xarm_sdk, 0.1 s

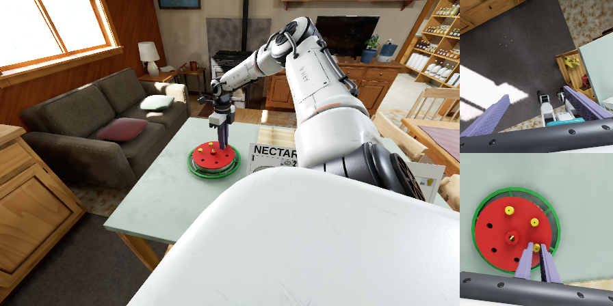R 424 -607 56, 0 0 -100, 1 -100 0, 16. L 464 177 409, 0 0 -100, 0 -100 0, 128. Base. Head -62 40. Camera 110 -75 526, 36 -68 -64, -88 -47 0
right.set_servo_cartesian([424.5, -607.4, 56.0, 179.9, 0.1, 0.6])
right.set_gripper_position(108)
left.set_servo_cartesian([463.8, 176.9, 408.8, 180.0, -0.1, 0.0])
left.set_gripper_position(850)
base.move(0.0, 0.0, 0.0)
head.move(-62.0, 40.0)

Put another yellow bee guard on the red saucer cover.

right.set_servo_cartesian([424.5, -607.4, 55.3, 179.9, 0.1, 0.6])
right.set_gripper_position(181)
left.set_servo_cartesian([464.0, 176.6, 408.8, 180.0, -0.1, 0.0])
head.move(-61.9, 39.9)
